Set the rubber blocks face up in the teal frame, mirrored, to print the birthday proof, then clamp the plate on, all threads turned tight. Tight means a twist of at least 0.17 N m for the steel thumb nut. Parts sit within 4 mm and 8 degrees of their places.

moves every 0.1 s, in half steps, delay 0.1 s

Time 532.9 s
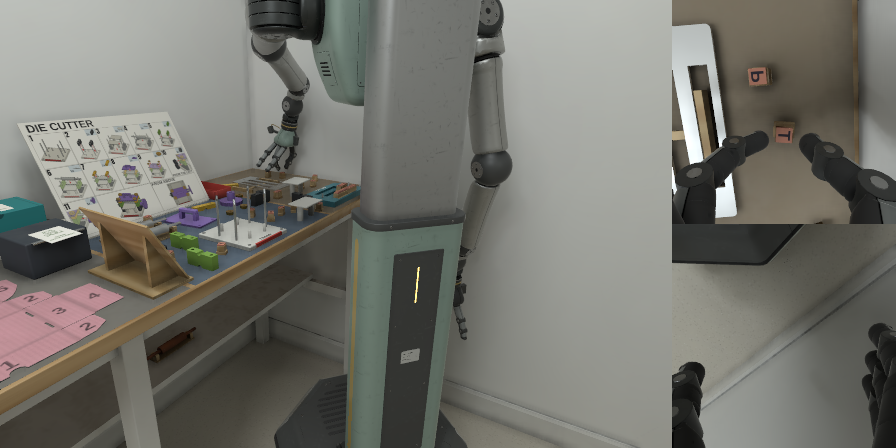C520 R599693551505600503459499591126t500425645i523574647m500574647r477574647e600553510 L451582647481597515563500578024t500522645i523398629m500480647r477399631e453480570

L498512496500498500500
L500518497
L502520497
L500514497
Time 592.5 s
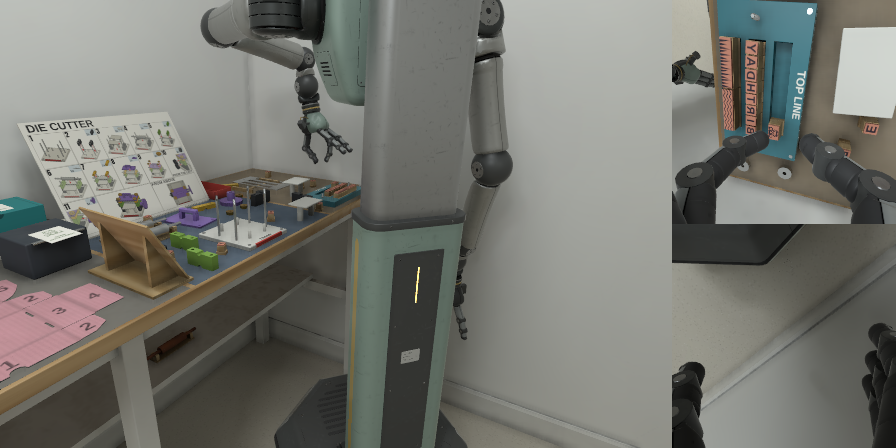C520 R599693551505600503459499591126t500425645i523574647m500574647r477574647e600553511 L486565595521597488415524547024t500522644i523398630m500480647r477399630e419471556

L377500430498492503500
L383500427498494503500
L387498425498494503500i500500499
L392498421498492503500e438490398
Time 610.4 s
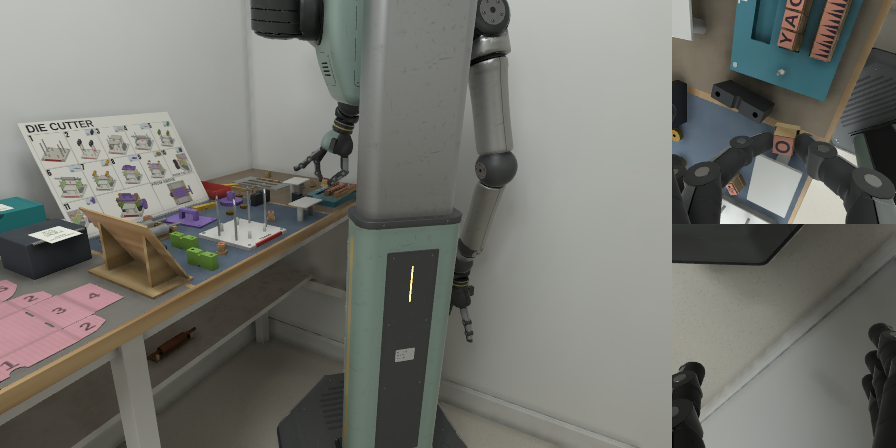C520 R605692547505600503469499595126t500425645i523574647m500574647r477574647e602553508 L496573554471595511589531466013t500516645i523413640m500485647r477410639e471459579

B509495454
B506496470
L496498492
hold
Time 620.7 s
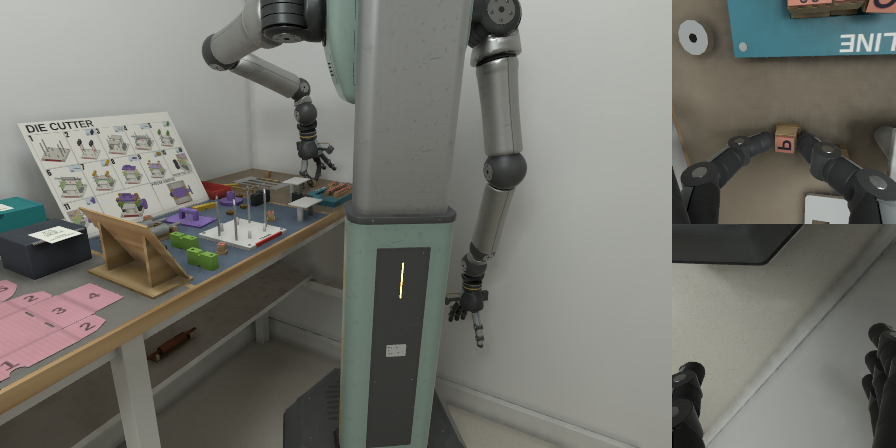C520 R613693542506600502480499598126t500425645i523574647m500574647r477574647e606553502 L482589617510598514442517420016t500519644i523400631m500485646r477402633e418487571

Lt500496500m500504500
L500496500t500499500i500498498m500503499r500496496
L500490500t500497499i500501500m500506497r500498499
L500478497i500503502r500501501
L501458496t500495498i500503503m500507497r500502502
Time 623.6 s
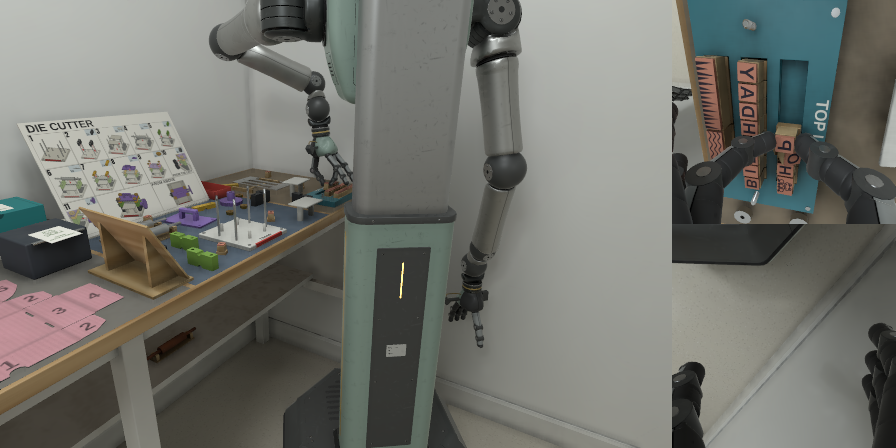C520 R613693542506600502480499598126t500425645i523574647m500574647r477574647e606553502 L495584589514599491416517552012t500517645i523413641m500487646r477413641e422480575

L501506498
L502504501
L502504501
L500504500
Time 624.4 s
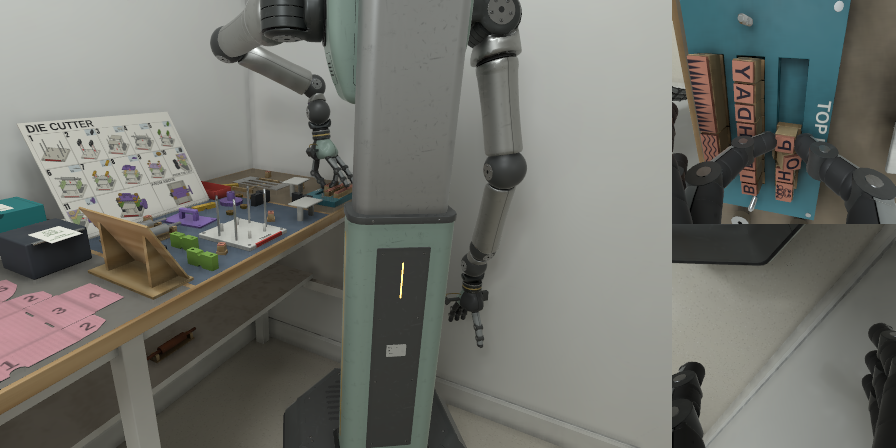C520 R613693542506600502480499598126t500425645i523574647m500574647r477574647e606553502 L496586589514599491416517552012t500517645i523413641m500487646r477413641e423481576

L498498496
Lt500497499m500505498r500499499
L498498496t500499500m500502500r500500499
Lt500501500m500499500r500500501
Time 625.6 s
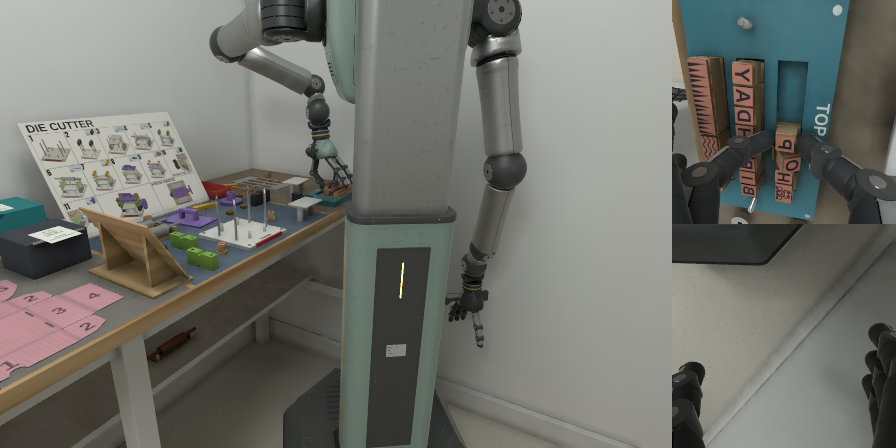C520 R613693542506600502480499598126t500425645i523574647m500574647r477574647e606553503 L495586589515599491416517552019t500520645i523412640m500483647r477411640e422481575

L498496499m500498500r500493495
L498490499r500496497
L500484497i500498498r500496497
L501482498t500501500i500497497m500499500r500496497
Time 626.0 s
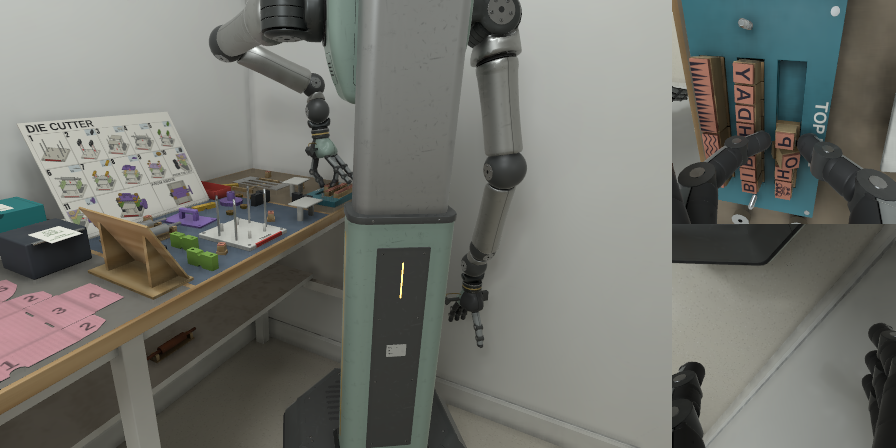C520 R613693542506600502480499598126t500425645i523574647m500574647r477574647e606553503 L495584589515599491416517552021t500520645i523402633m500482647r477403635e422481575

L500484503496500495500i500497497r500496496
L500486510493498490500i500496497r500496496
L499488519492496484500
L499490522490494483500r500498498
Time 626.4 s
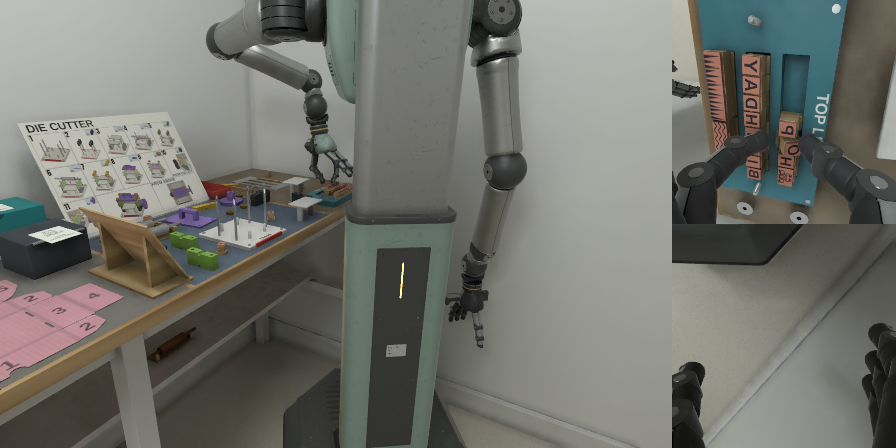C520 R613693542506600502480499598126t500425645i523574647m500574647r477574647e606553503 L495581591520597488417523550022t500521645i523398630m500481647r477402633e420479574

L501492516492496484500
L501494508494498491500
L500496503498498496500r500498498
L502498501500500497500
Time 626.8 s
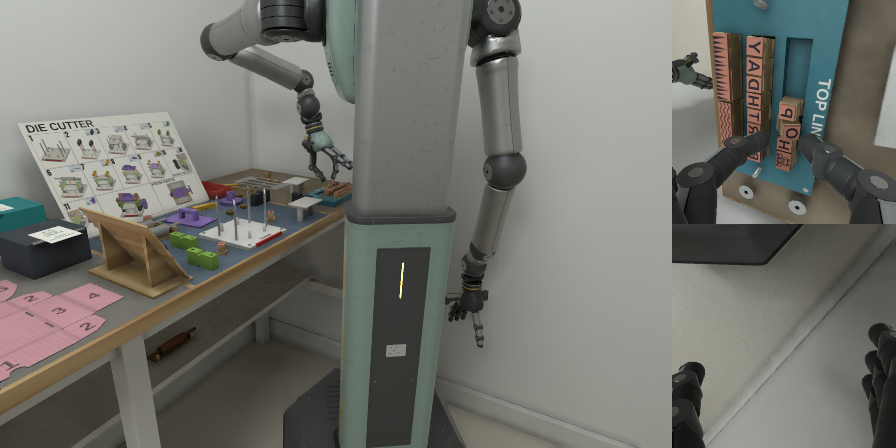C520 R613693542506600502480499598126t500425645i523574647m500574647r477574647e606553503 L496580594529594483418534547022t500521645i523398629m500481647r477404635e417480572

Lr500497497
L500500497500500500500
L500500497r500495496
L500506497
L501512498
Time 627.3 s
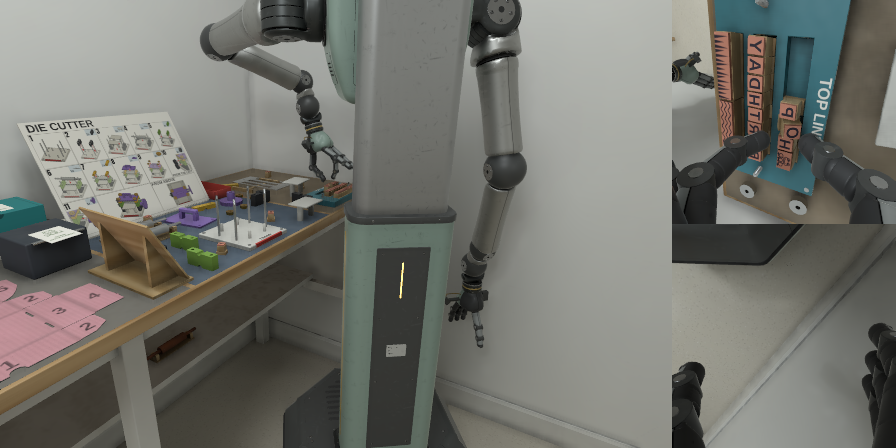C520 R613693542506600502480499598126t500425645i523574647m500574647r477574647e606553502 L496580594530594483418534546022t500521645i523398629m500481647r477405636e417480571

L501516498r500496497
L501518498r500496496e508504506
L500516497
L501512498t500498500m500502500
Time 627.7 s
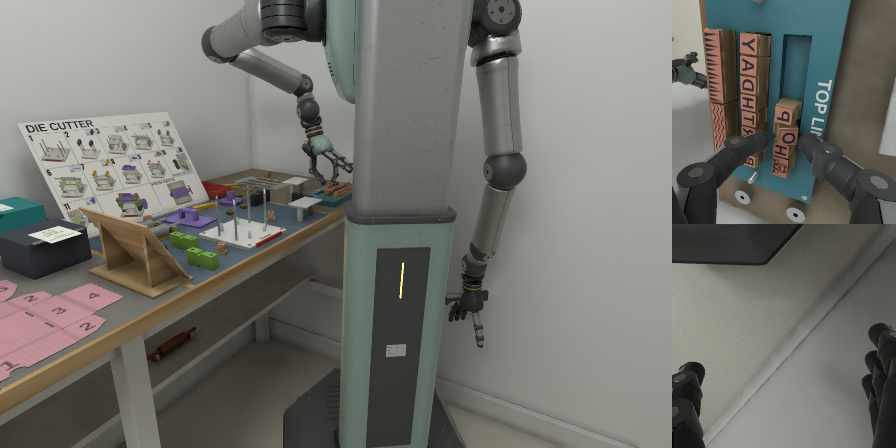C520 R613693542506600502480499598126t500425645i523574647m500574647r477574647e606553503 L496583594530594483418534547022t500521645i523398629m500481647r477400631e418481572

L500508497t500495500m500506500
L500504497
Lt500495500m500506500
Lt500495500m500503500
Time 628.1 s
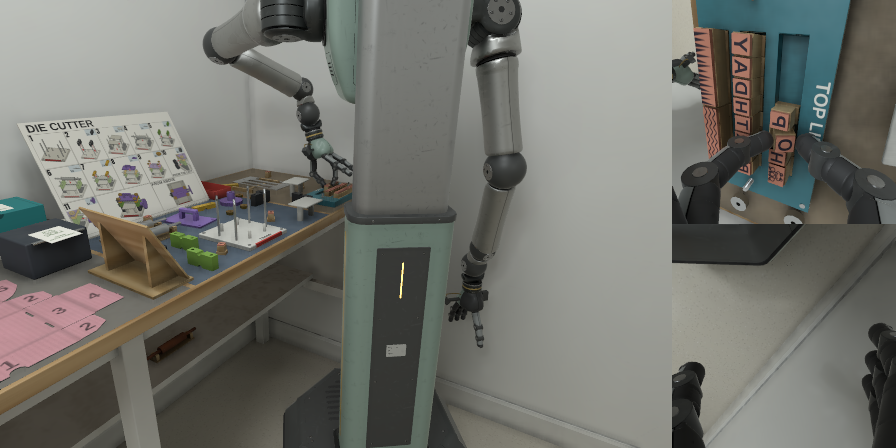C520 R613693542506600502480499598126t500425645i523574647m500574647r477574647e606553503 L496586594530594483418534547016t500518645i523398629m500485647r477398629e419482572

Lt500498499m500506498r500501501
Lt500497498i500504503m500508496r500504504
L501496498502500504500i500506505r500506505
L502494497504500508500t500494498i500506505m500509497r500506505
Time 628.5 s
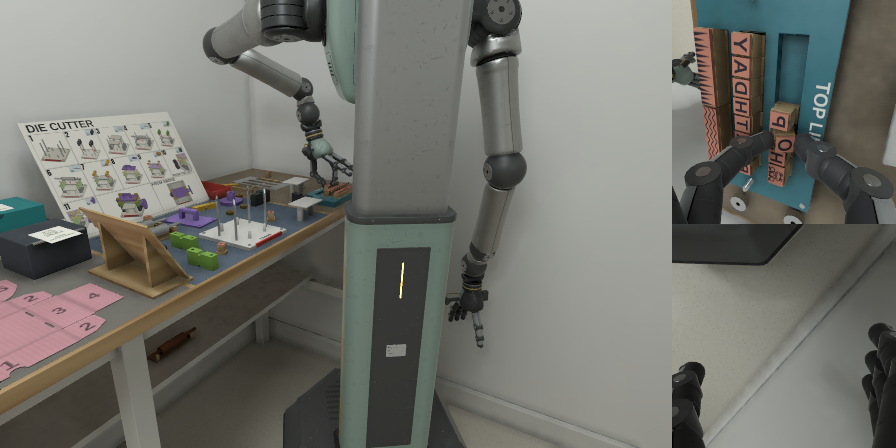C520 R613693542506600502480499598126t500425645i523574647m500574647r477574647e606553503 L496586594530594483418534547013t500517645i523398629m500485647r477398629e419482572

L505490496509500514500i500506505m500508498r500506505
L505490496512500521500i500506505r500506505
L506490495514500525500i500505504r500507505
L506490495516500526500t500495499i500503502r500502502
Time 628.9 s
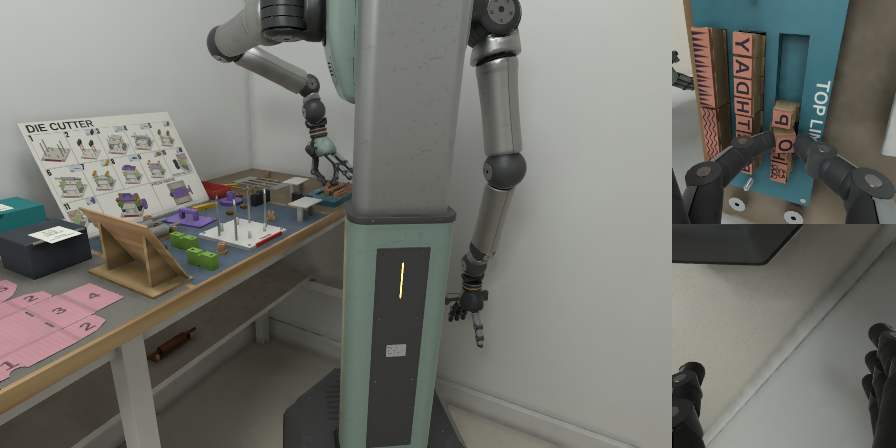C520 R613693542506600502480499598126t500425645i523574647m500574647r477574647e606553503 L496584594520597489415523548012t500516645i523405636m500486647r477405635e422480575

L506492495514500522500i500500499
L504494498510500517500r500500499
L501496498
L500498497502500504500
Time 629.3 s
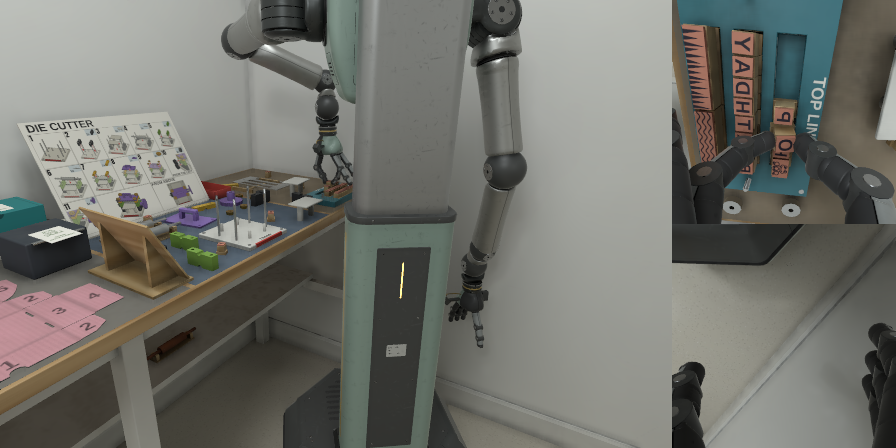C520 R613693542506600502480499598126t500425645i523574647m500574647r477574647e606553503 L497583593504600498413504549012t500516645i523411640m500486647r477408638e430478581

Lr500504503
hold
hold
L502500497504500505500
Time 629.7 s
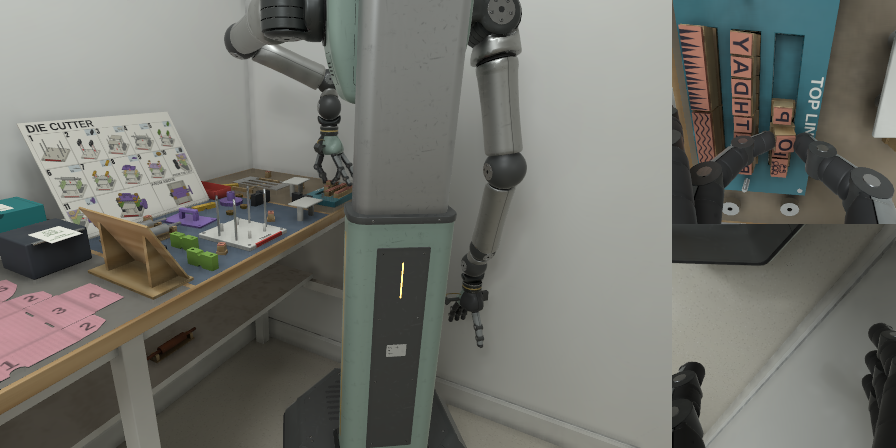C520 R613693542506600502480499598126t500425645i523574647m500574647r477574647e606553503 L497583593502600499413502549012t500516645i523411640m500486647r477410639e432478581

L502500497507502510500r500500499
L502500497506502512500
L502502497505500511500
L502504497504500508500r500501500
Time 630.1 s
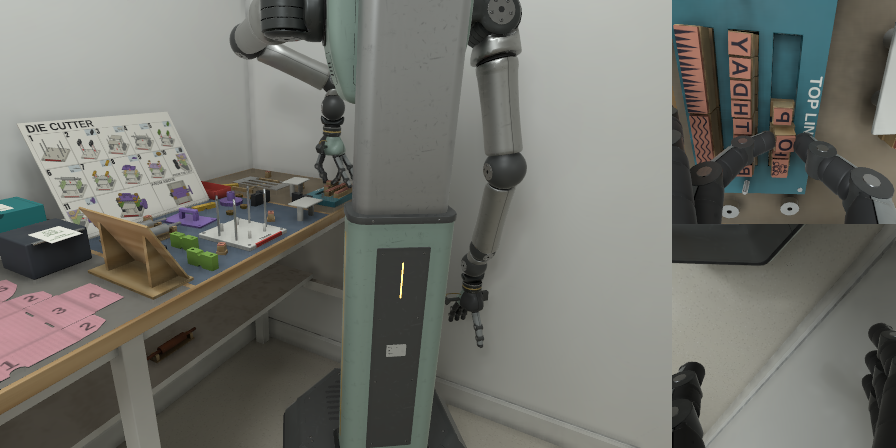C520 R613693542506600502480499598126t500425645i523574647m500574647r477574647e606553503 L497583593497600502413496550012t500516645i523411640m500486647r477413641e436478584

L500504497
L500504497
L500506497
hold
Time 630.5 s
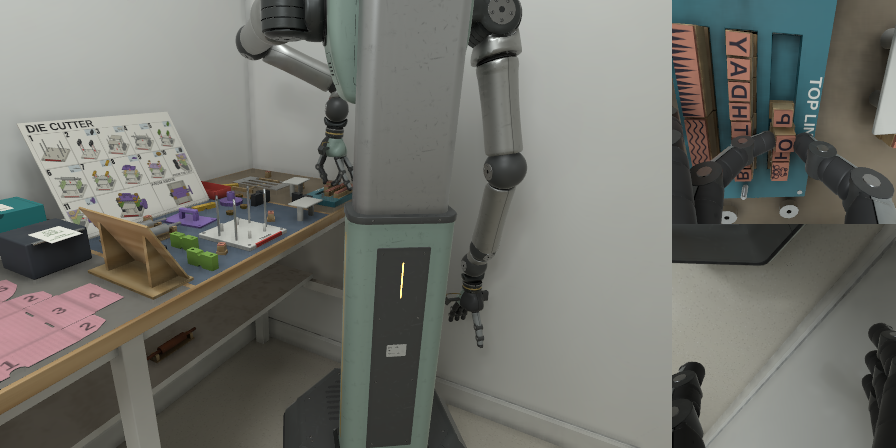C520 R613693542506600502480499598126t500425645i523574647m500574647r477574647e606553503 L497584593492600504414491550012t500516645i523411640m500486647r477414640e439479585

L501502498
hold
hold
L498500499
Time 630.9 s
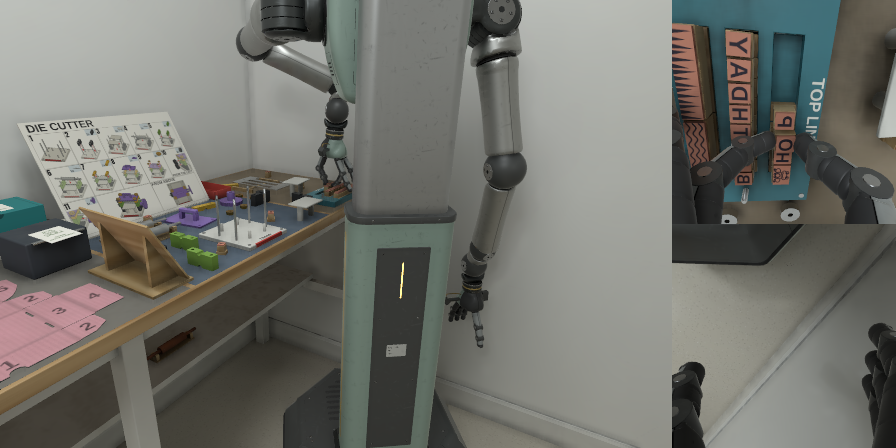C520 R613693542506600502480499598126t500425645i523574647m500574647r477574647e606553503 L498585593492600504414491550012t500517645i523411640m500486647r477414640e439479585

hold
hold
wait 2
Lt500497499i500497498m500504499
L498498499t500499500i500499500m500501500
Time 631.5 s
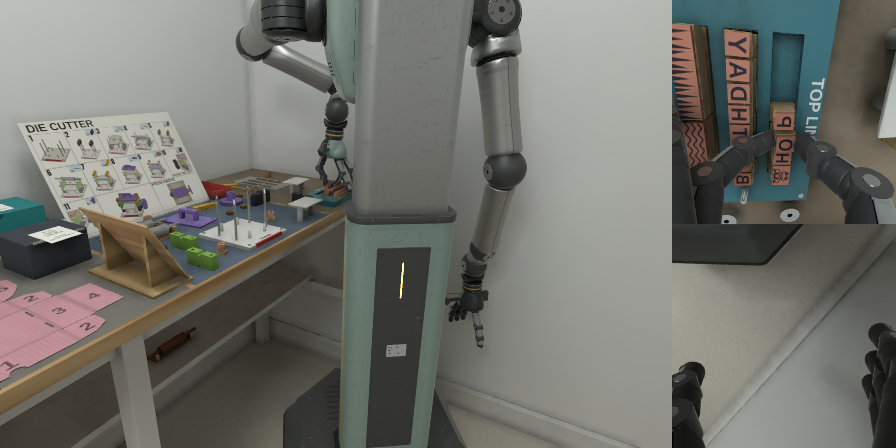C520 R613693542506600502480499598126t500425645i523574647m500574647r477574647e606553503 L497585593492600504414491550012t500517645i523411640m500486647r477414640e439479585

Lt500501500m500499500
hold
Lt500502500i500501500m500499500
Li500500501m500498500
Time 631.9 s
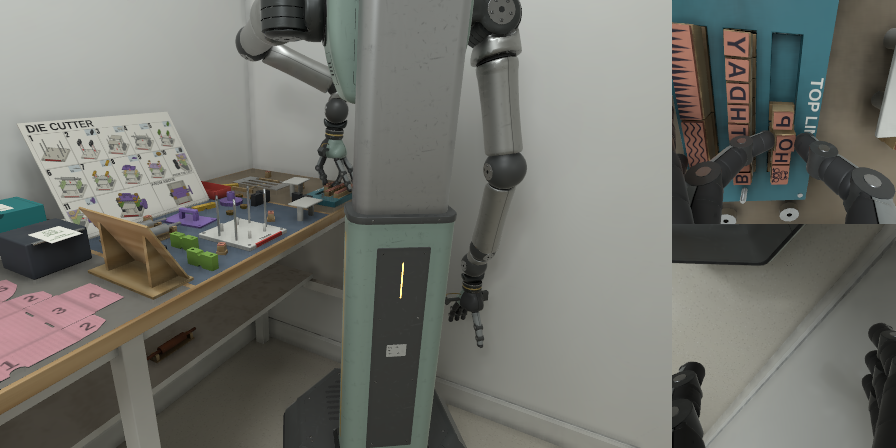C520 R613693542506600502480499598126t500425645i523574647m500574647r477574647e606553503 L497585593492600504414491550015t500518646i523411640m500485647r477414640e439479585

Lt500504500m500495500
hold
Lm500494500
Lt500500499
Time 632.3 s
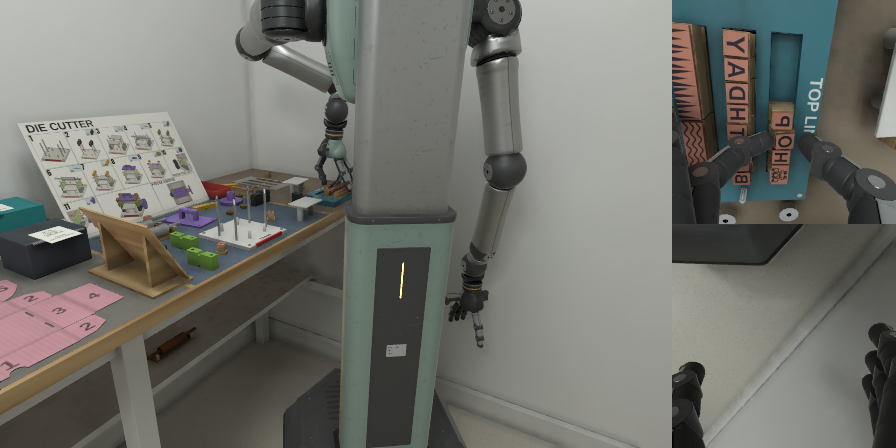C520 R613693542506600502480499598126t500425645i523574647m500574647r477574647e606553503 L497585593492600504414491550019t500521646i523412640m500484647r477414640e439479585

L500496497t500499500m500494501
L501490498i500499499m500494501
L497482500t500501500i500494496m500493501r500494497
L495474504t500501500m500498500r500489493
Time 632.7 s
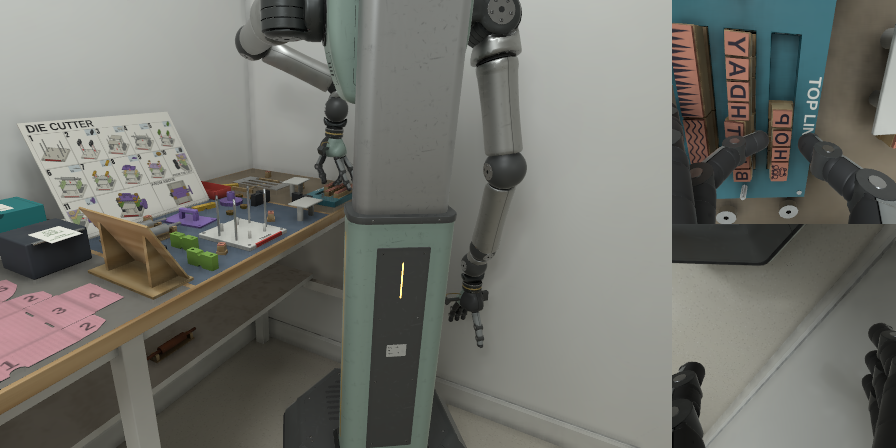C520 R613693542506600502480499598126t500425645i523574647m500574647r477574647e606553503 L497584593492600504414491550024t500521645i523413641m500479647r477414640e439479585

L477476518i500488491m500502500r500487492
L452486542t500500499i500492494r500490493e462480485
L427496563500500497500i500495496r500493495e449480475
L411500578498500496500i500496497r500497497e447484471
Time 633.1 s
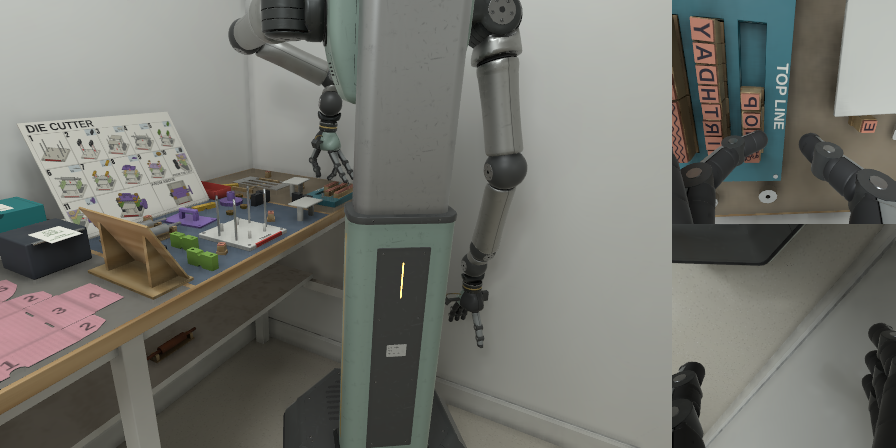C520 R613693542505600502480499598126t500425645i523574647m500574647r477574647e606553503 L490580600493600504414492550024t500521645i523404635m500479647r477400632e434475583

L401500589498500496500i500496496r500498498e453484473
Re500500500 L398500592498500496500i500495495r500498498
L398498592498502496500r500496496
L400498590498502496500i500496496
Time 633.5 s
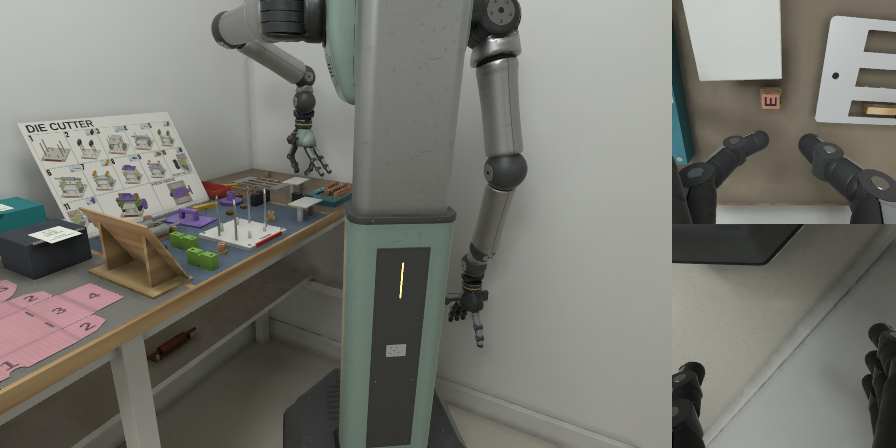C520 R613692542506600502480499598126t500425645i523574647m500574647r477574647e606553502 L469580619496600502414496550023t500521645i523402633m500480647r477400632e424471578

L401502589
L402500590500500497500i500494494
L406500585500500497500
L417500576498500499500
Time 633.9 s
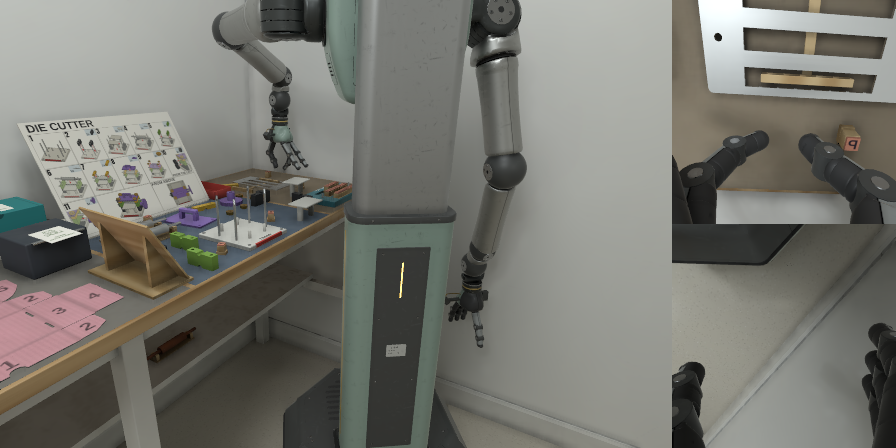C520 R613693542506600502480499598126t500425645i523574647m500574647r477574647e606553502 L448580640499600500414499551023t500521645i523402633m500480647r477400631e424472578

L440504555498500499500i500496496
L466508530
L485512511
L495508504
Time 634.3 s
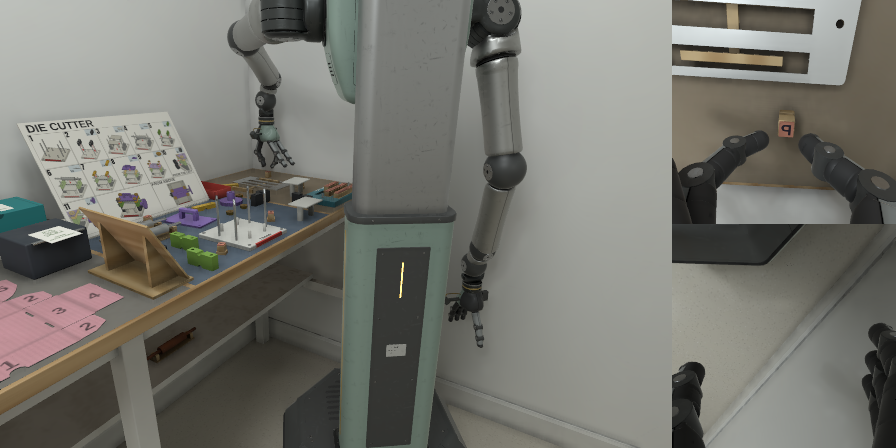C520 R613693542506600502480499598126t500425645i523574647m500574647r477574647e606553502 L437581650500600499414501551023t500521645i523401633m500480647r477400631e434476583

L498504499
Li500496496
hold
hold
L502504497
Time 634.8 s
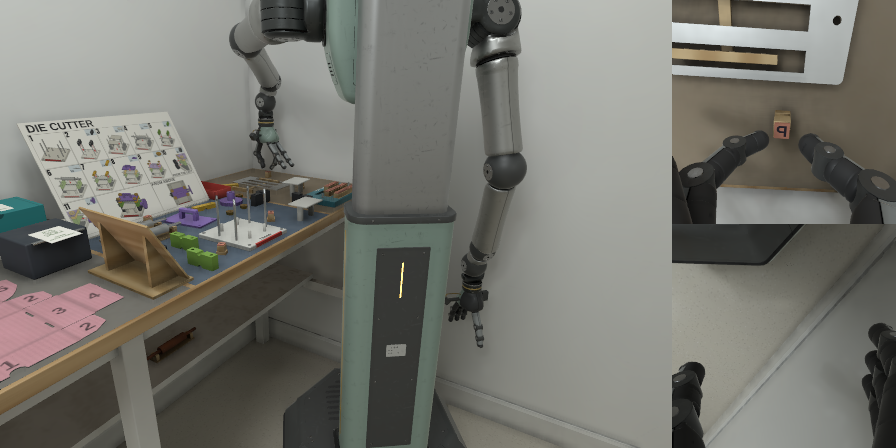C520 R613693542506600502480499598126t500425645i523574647m500574647r477574647e606553502 L436583651500600500414500551023t500521645i523402633m500480647r477400631e435478583

L504512495500498500500i500496496
L504516495
L504518495500498500500
L502516497
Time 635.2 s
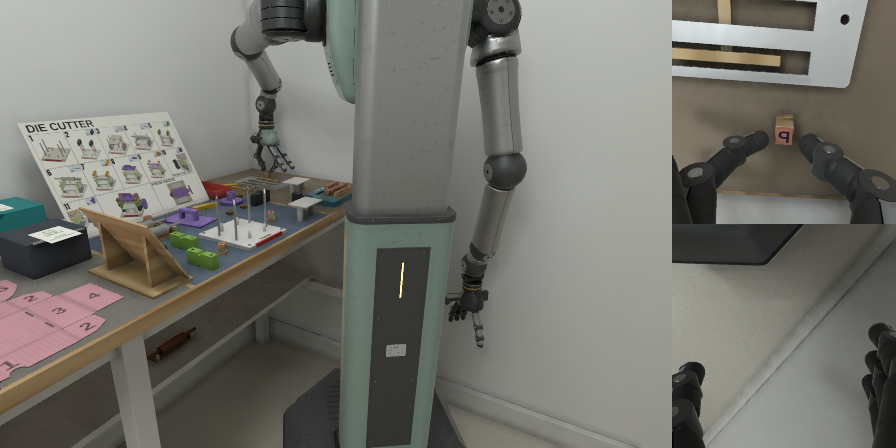C520 R613693542506600502480499598126t500425645i523574647m500574647r477574647e606553502 L437585650500600500414500551023t500521645i523402633m500480647r477400631e436479583

L500510497t500499500i500495496m500503499r500497498
L500504497t500496500m500506499
L501502496
Lt500496500m500505500
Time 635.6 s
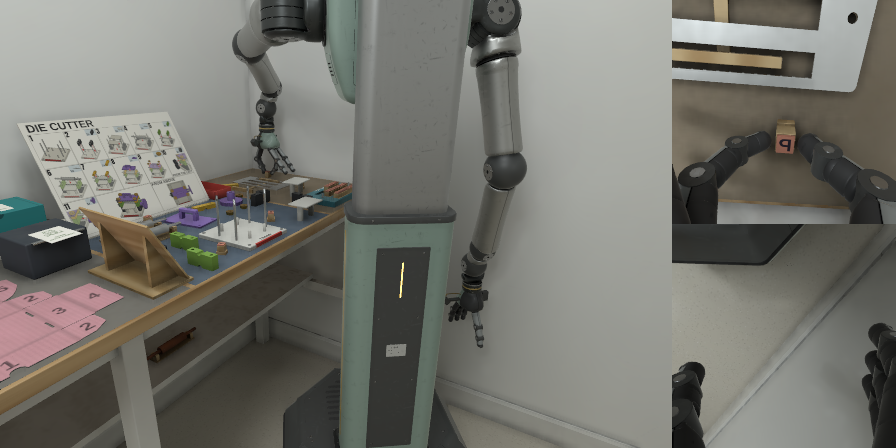C520 R613693542506600502480499598126t500425645i523574647m500574647r477574647e606553502 L437588650500600499413500550019t500520645i523400631m500483646r477398630e437481584

Lt500496500m500504500
Lt500496500m500504500
Lt500499500m500503499
L501492498t500497498i500502501m500506497r500505504
L501488498i500504504r500506505
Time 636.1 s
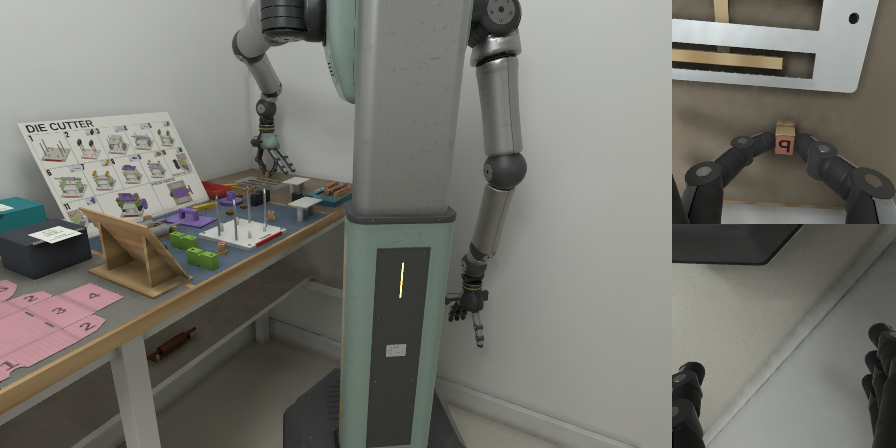C520 R613693542506600502480499598126t500425645i523574647m500574647r477574647e606553502 L437588650500600500413500550013t500517645i523398630m500486647r477397629e437481583

L500478497502502501500t500495499i500505504m500507498r500506505
L500472497502506501500t500495499i500504503r500506505
L500478497500522500500r500506505
L501488496498540499500i500504503r500507505
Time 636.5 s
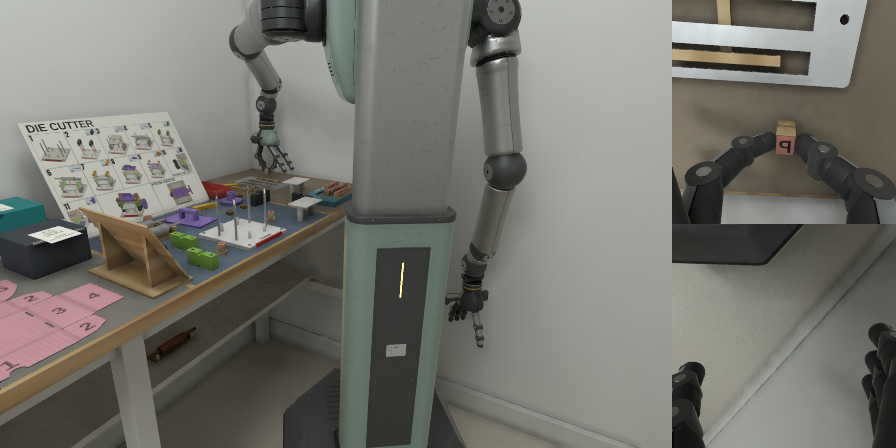C520 R613693542506600502480499598126t500425645i523574647m500574647r477574647e606553502 L437584650500600500414499552012t500517645i523404635m500487646r477404634e434478583

L501494496498558499500i500505503r500504503
L501498496501574498500
L499498494501582498500i500503502m500507497r500502501e495500496
L500498493500584500500i500504502r500501500
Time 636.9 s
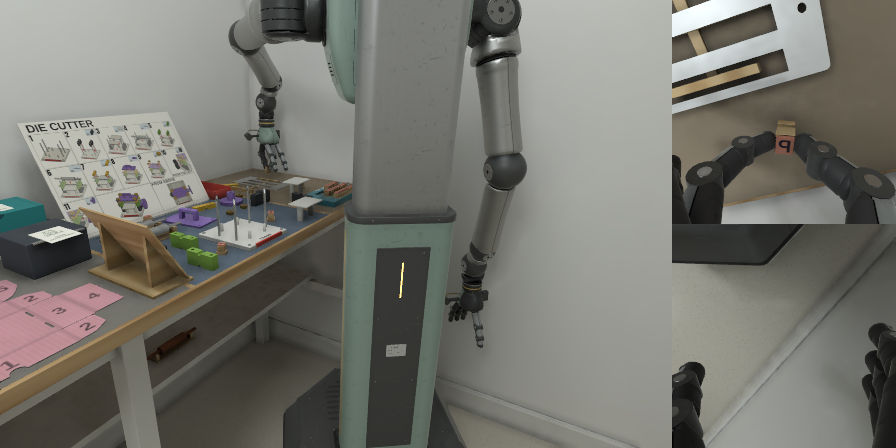C520 R613693542506600502480499598126t500425645i523574647m500574647r477574647e606553502 L437583650500600500443500582012t500516645i523409638m500487647r477409639e434475583

L500502493500572500500e502502501
L502502497500554500500r500502501
L501510496500532500500e504516501
L500514497500516500500e506526499
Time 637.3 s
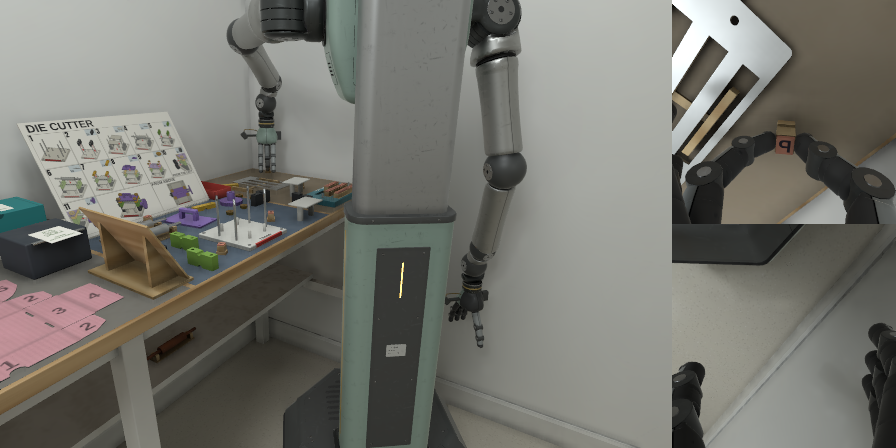C520 R613693542506600502480499598126t500425645i523574647m500574647r477574647e606552503 L437583649500600500488500599012t500516645i523413640m500487646r477411639e433475583

L498512496e506522499
L500508497e508510503
L501506498
L501506498
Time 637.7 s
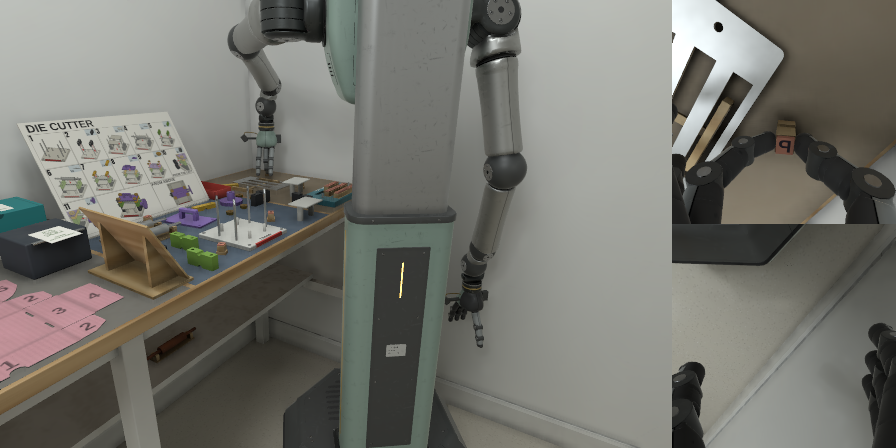C520 R613693542506600502480499598126t500425645i523574647m500574647r477574647e606553502 L436587649500600500499500600012t500516645i523413640m500487646r477413640e434479583

L501504498
L500504497
hold
hold
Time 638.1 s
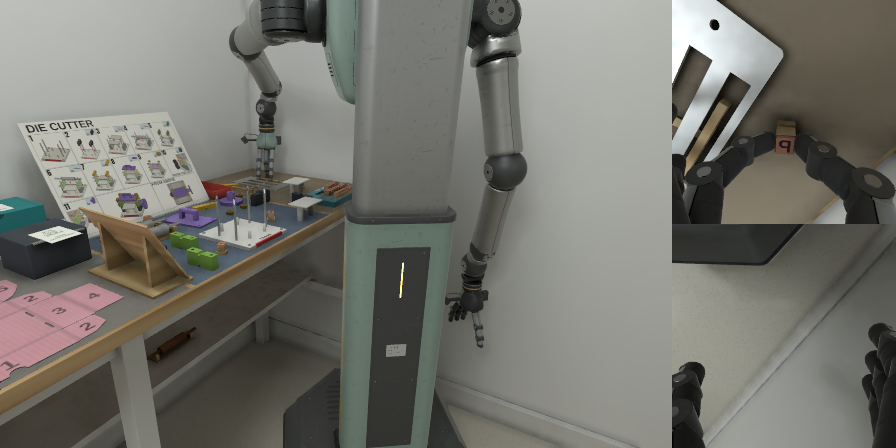C520 R613693542506600502480499598126t500425645i523574647m500574647r477574647e606553502 L437588649500600500499500600012t500516645i523413640m500487646r477413640e435480583

hold
Lt500498499m500503499
L501498498t500501500m500501500
Lm500499500
L501498498t500501500
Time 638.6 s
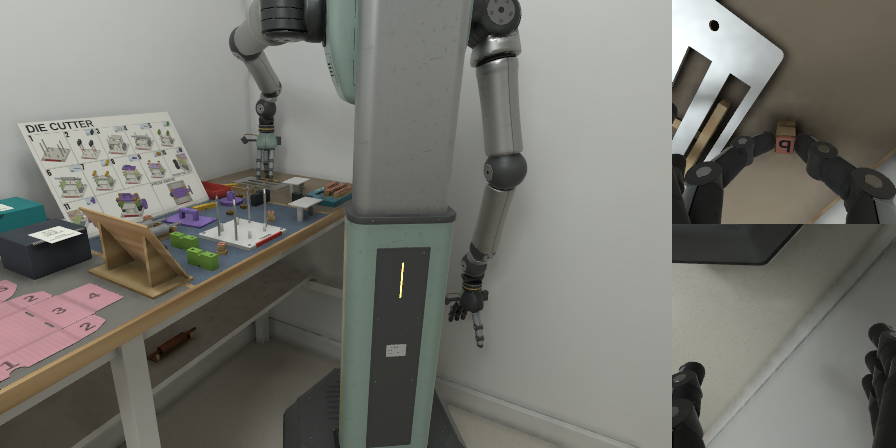C520 R613693542506600502480499598126t500425645i523574647m500574647r477574647e606553502 L437588649500600500499500600013t500517645i523413640m500486647r477413640e435480583

Lt500501500m500499500
Lt500501500m500499500
Lt500504500m500496500
Lt500503500m500497500
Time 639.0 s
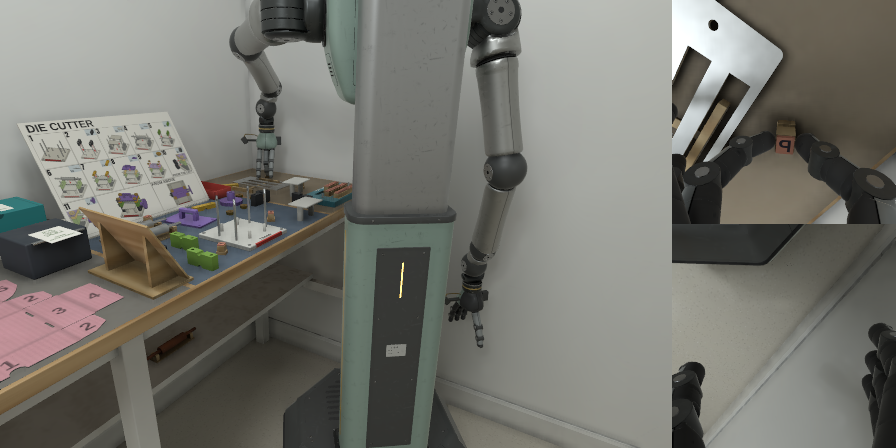C520 R613693542506600502480499598126t500425645i523574647m500574647r477574647e606553502 L437588649500600500499500600016t500518645i523413640m500485647r477413640e435480583

Lt500502500i500493496m500496500r500493496
Li500490493r500489493
L501492498i500487491r500489492
L501484498i500490493
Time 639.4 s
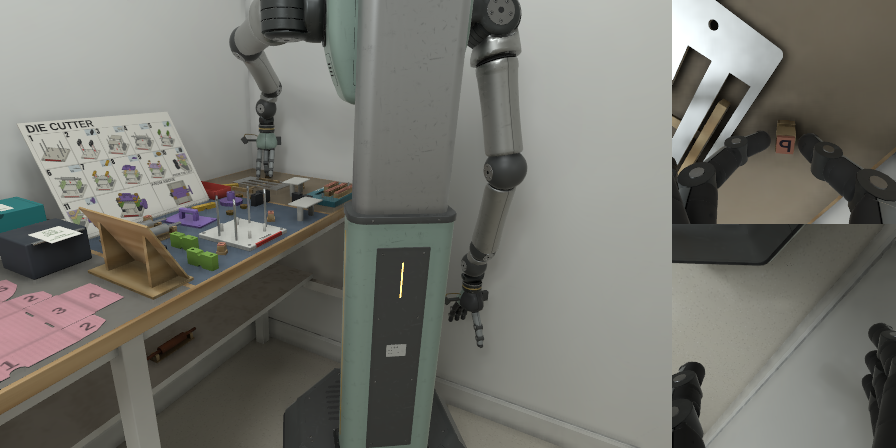C520 R613693542506600502480499598126t500425645i523574647m500574647r477574647e606553502 L437588649500600500499500600022t500521645i523407636m500481647r477405635e435480583

L500472497t500501500m500499500r500496497
L500460497500496500500i500497497r500496497
L500462497498482499500
L501478498496462499500i500499499r500497497
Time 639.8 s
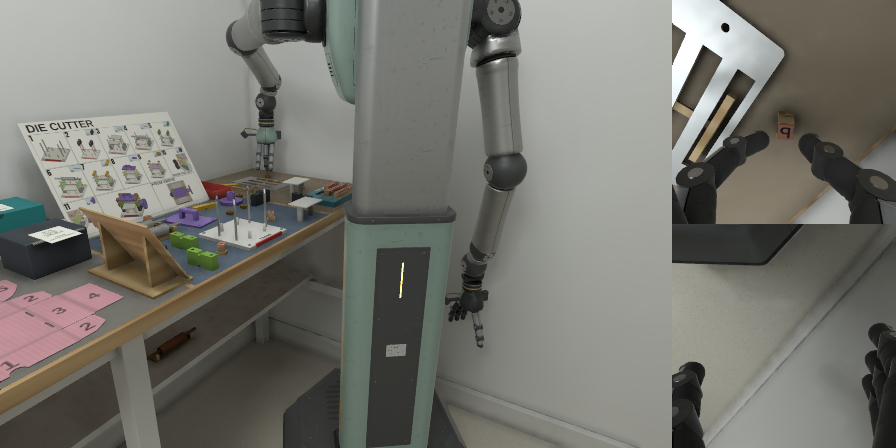C520 R613693542506600502480499598126t500425645i523574647m500574647r477574647e606553502 L437582649500600500496500600023t500521645i523399630m500480647r477400632e433476582

L500490500493440500500r500497497
L501496498491422499500
L500498497491410496500r500496496
L500500497492408494500
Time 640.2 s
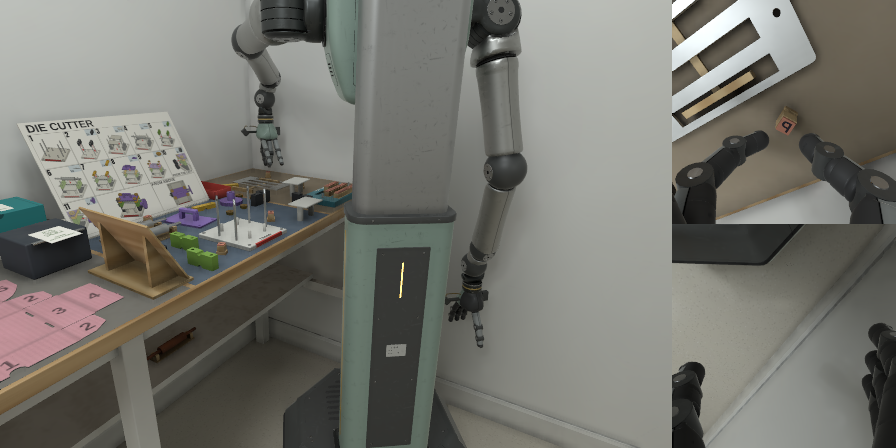C520 R613693542506600502480499598126t500425645i523574647m500574647r477574647e606553502 L437580649503600495449506586024t500522645i523398629m500480647r477400632e436478584

L498500496493406492500r500497497
L499498494495408494500e490510493
L498498493496414492500
L501496496499426492500r500497498
